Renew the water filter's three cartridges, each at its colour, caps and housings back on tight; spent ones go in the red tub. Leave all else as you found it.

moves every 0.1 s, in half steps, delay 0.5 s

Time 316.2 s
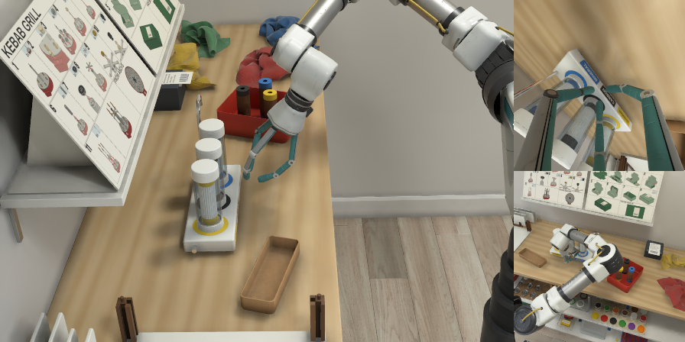C533 R480742619448585501535522409027t500483700i518511699m482511699e559645687

Rt500505500i496498500m503498500
Rt500505500i496498500m503498500
Ri496498500m503498500
Ri496498500m503498500
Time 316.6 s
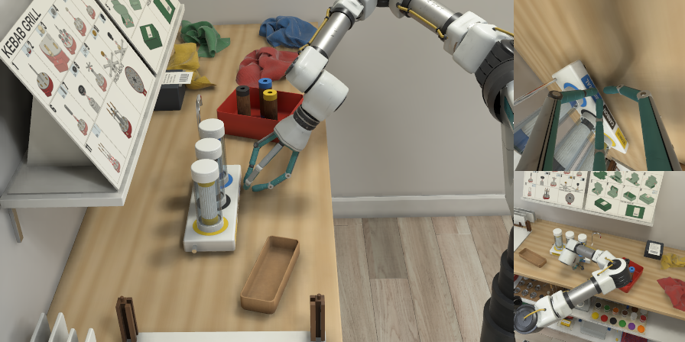C533 R478754626437577496543531415015t500490700i513508699m487508699e563659698

R496498499i496497500m504498500
R488498500i496497500m504498500
R478498499i495497500m504497500
R467498499m505497499
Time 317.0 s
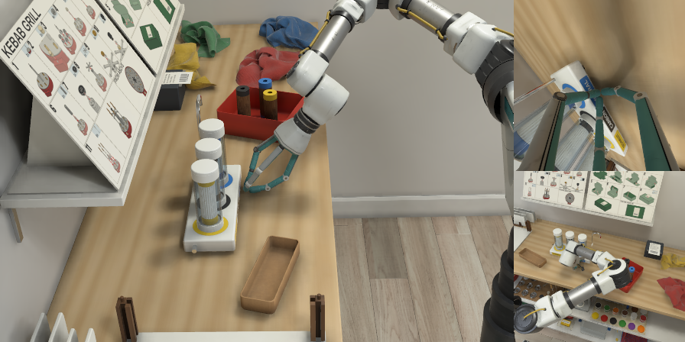C533 R477755626436577496543532416004t500496700i508505699m491506699e563660698

R459498498t500506498i494496497m505497498
R449496495t500510496i486491493m512492494e479500483
R436496493t500521490i470481483m527481485e475498477
R430494490t500530484i456472471m539471473
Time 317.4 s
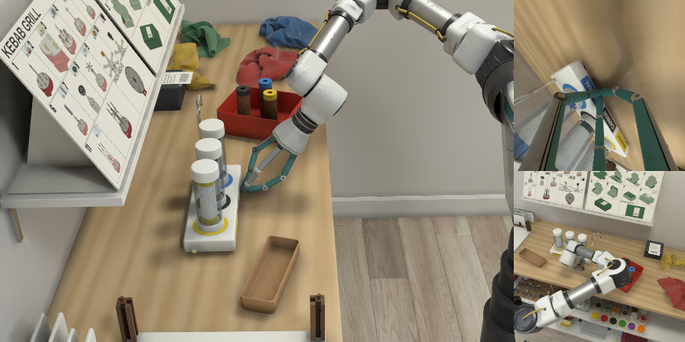C533 R476755626436577496543532416000t500496700i506504700m493504700e562660698

R432494488i456472470m539470473
R431494486
R437494485
R447494485m532468475
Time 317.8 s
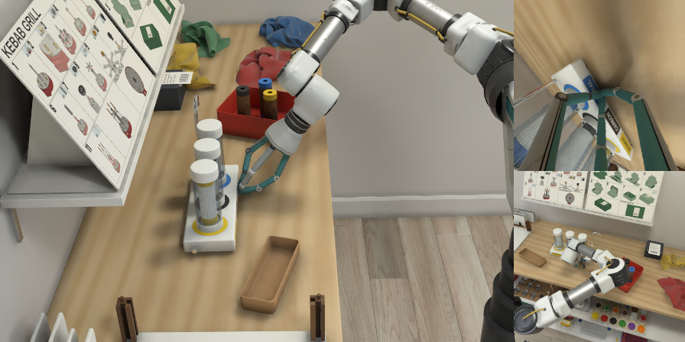C533 R472756626437577496543531416000t500502697i506506701m497508699e560661696

R462490489t500509496i478498491m501483496
Rt500476512i520523517m464505520
Rm464505519
Rt500478510m467503516
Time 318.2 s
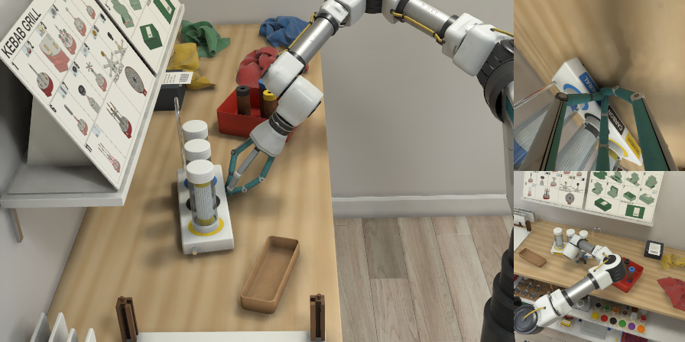C533 R463756625438578497544531416014t500513692i502492696m519507691e556661692

R496506501m471502512
hold
hold
R515504506e509498509
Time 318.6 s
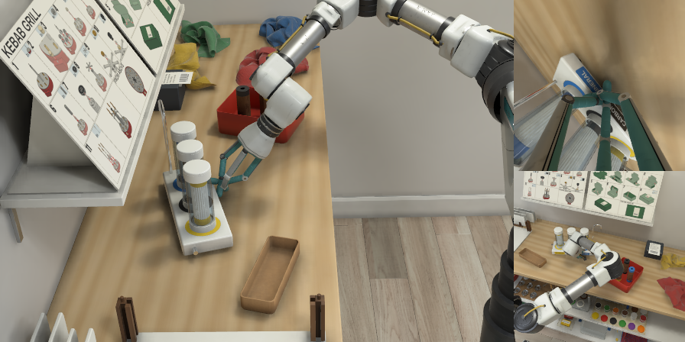C533 R457755623436577496543532416035t500518691i486479687m529499686e553661689

R535502507e519498518
R564498493e523490519
R582500468e514492510
R570492427500500500500e485486478
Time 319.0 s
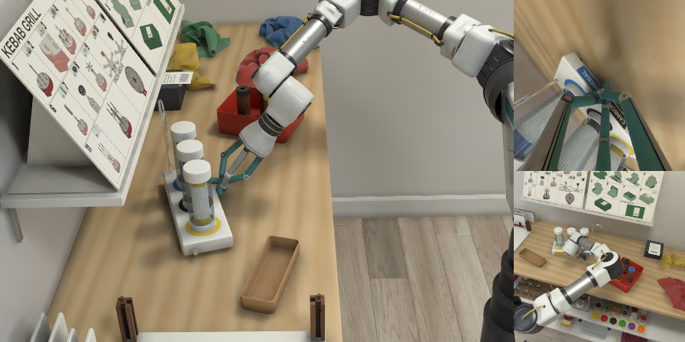C533 R458754623436577496544532416032t500516692i487479689m527499688e553661690

R558492395e459486451
R541496375e436488422
R532498368e433492415
R524500371e434496408
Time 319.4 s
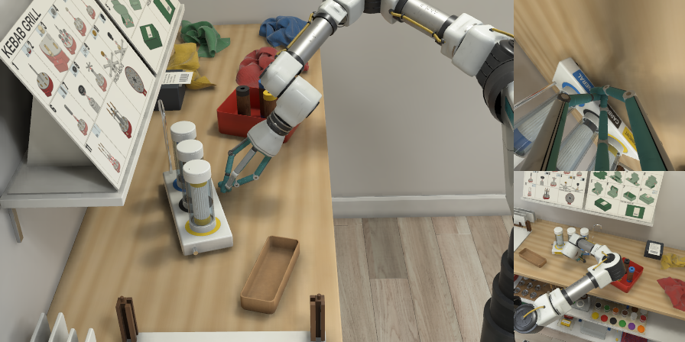C533 R464755623436577496543532416010t500505697i501487697m515502693e555660692

R511502381500498500500e440500407
R492506414
R477508449
R477504479
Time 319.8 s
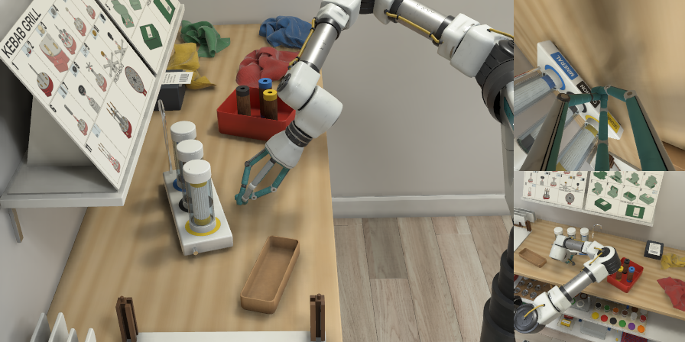C533 R473754607436577496543532416009t500505697i502487697m515502693e550658685

R487500492
hold
hold
hold
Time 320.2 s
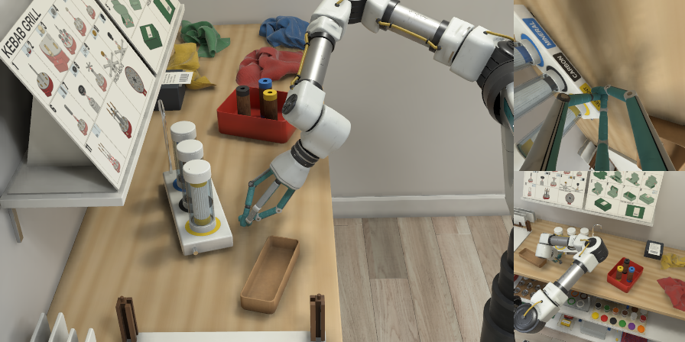C533 R474755589436577496544532416009t500505697i502487697m515502693e540657669

hold
hold
hold
hold
R493498497
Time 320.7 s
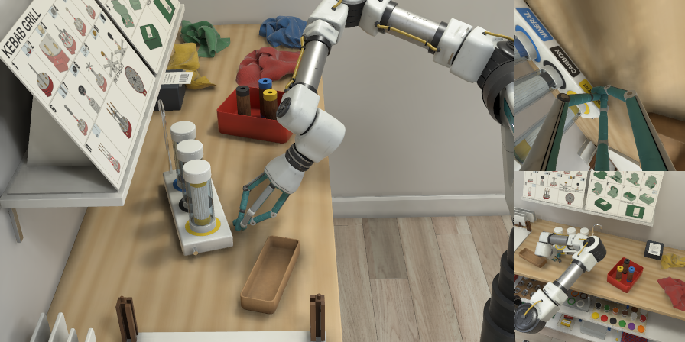C533 R472755587436577496544532416009t500505697i502487697m515502693e538658666

R485498494
R475498492
R468498490
R462498491
R454496492t500501501i492509500m489496504e492504487
R440496492t500503500i488506499m492493502e491508481
R436498493
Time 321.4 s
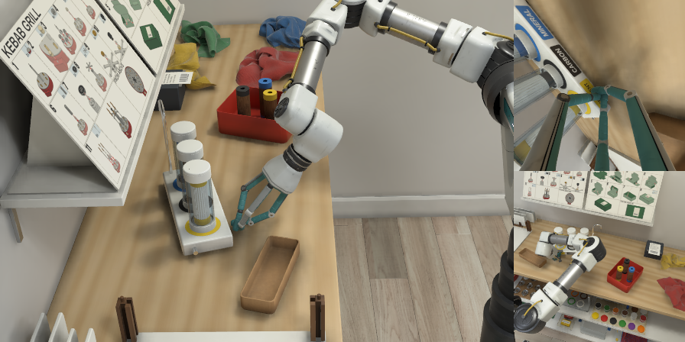C533 R470755587436577496544532416009t500505697i502487697m515502693e538658666

R437498495
R437498499
R436498503
R434498505
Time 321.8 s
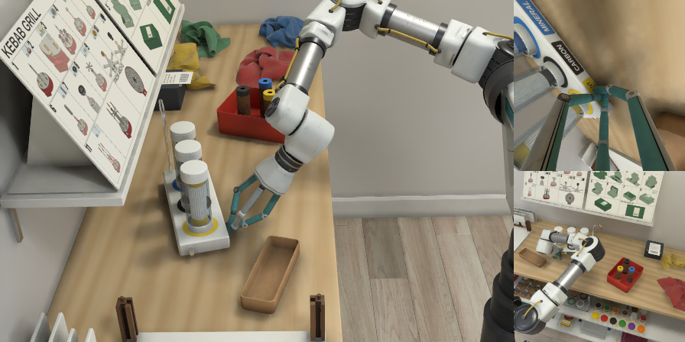C533 R466755586437577496544532416010t500507697i504490697m515504694e537659664

R436498507i487503497
R437496511
R436496515e493512491
R436496517t500497501i490504499m488492503
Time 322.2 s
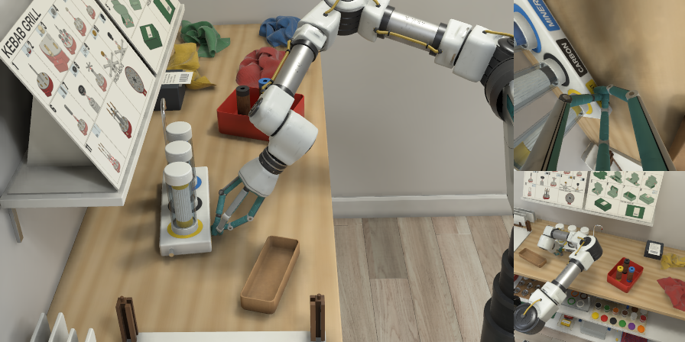C533 R458755585437578496544531416010t500508697i504491698m515505694e535661661

R438496519
R438496521
R439496525
R441498525
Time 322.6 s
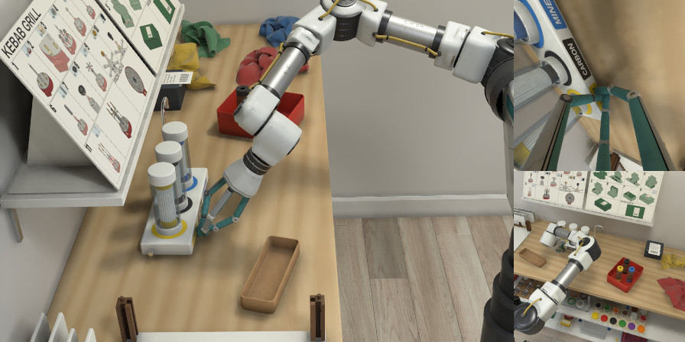C533 R449756585437578496544531416010t500509697i504493698m515506694e534663660

R449498523
R462496519
R474496516
hold
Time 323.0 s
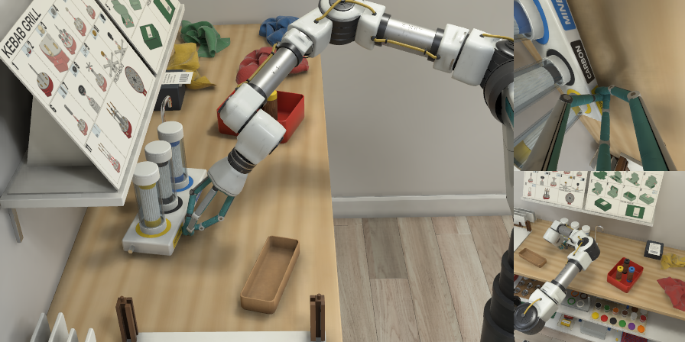C533 R441755586437578495545531416010t500509696i505495698m515508695e533665658

hold
hold
hold
hold
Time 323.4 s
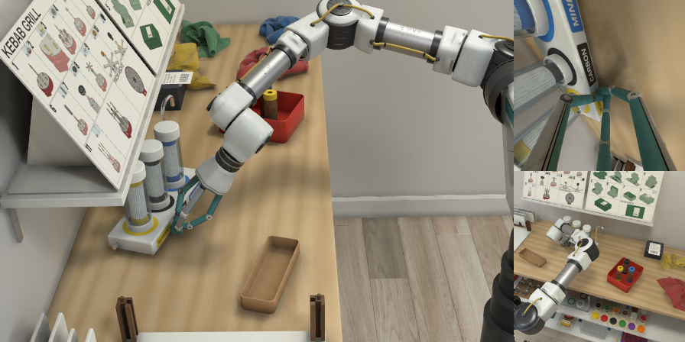C533 R435755588437577495545531416010t500510696i504495699m515508695e532667658

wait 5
R506492511t500493502i493502499m489494503
R526486512t500479504i506509501m478501505
R556472512t500466504i521518501m463509505
R584456506t500461503i528522501m460513504e527454535
R589428499t500475500i518515500m474508501e533442536
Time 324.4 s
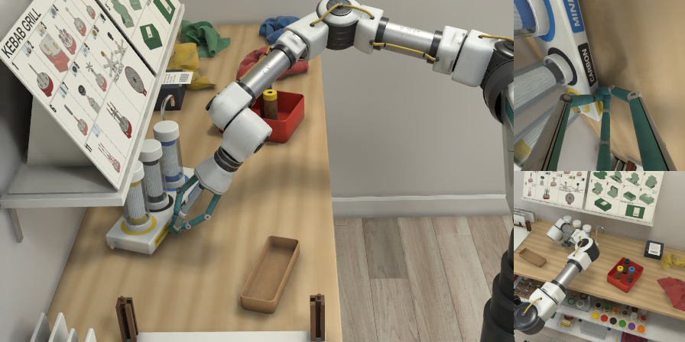C533 R435755588437577495545531416010t500510696i504495699m515509695e532668658

R579408499m487502500e537438535
R561396499i501504500e537442531
R546396499e533446522
R534410499
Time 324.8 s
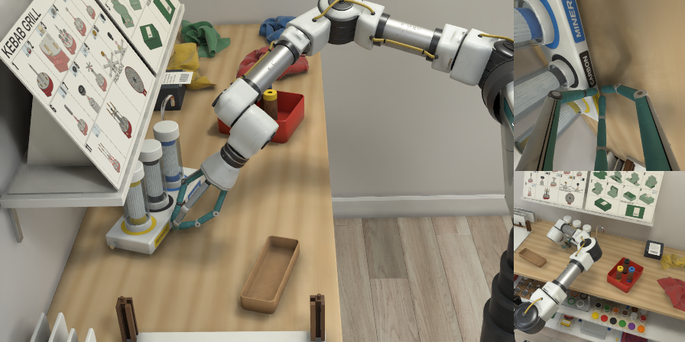C533 R440753590436577496544532416026t500481700i518508700m487513700e534666661

R524434499
R514462498
hold
hold
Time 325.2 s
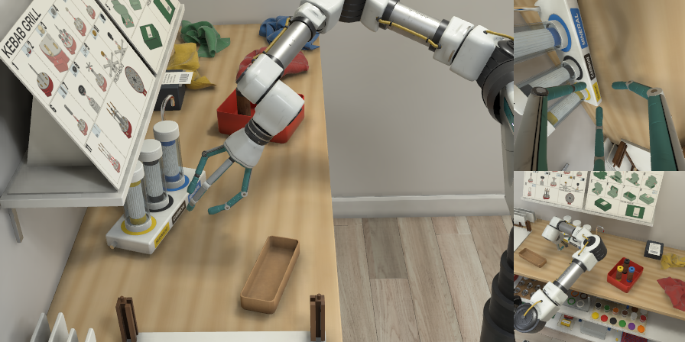C533 R452738591435576496544532416059t500464700i531518700m469518700e540655667

hold
hold
hold
hold
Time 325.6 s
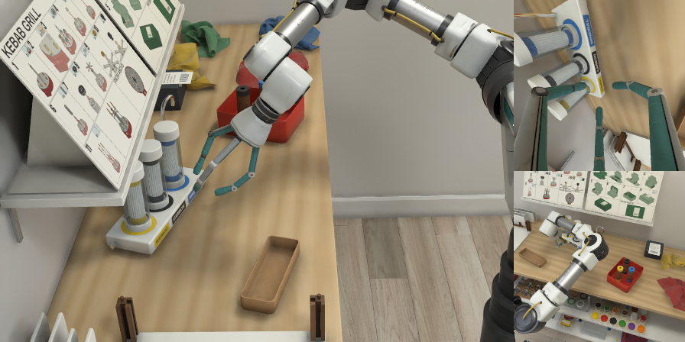C533 R456728591436577496544532416060t500464700i531518700m468518700e544649669

hold
hold
hold
hold
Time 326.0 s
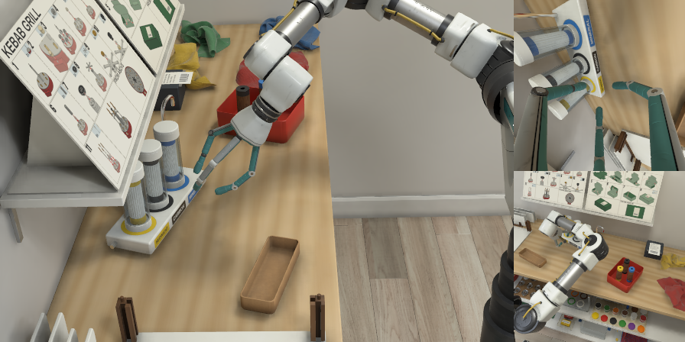C533 R456728591436577496544532416060t500464700i531518700m468518700e544649669

hold
hold
hold
hold
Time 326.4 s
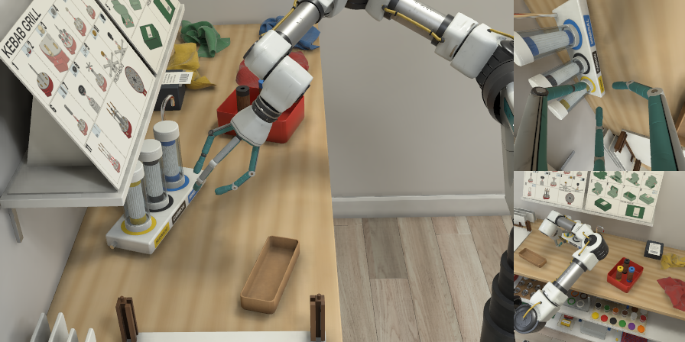C533 R456728591436577496544532416060t500464700i531518700m468518700e544649669

done
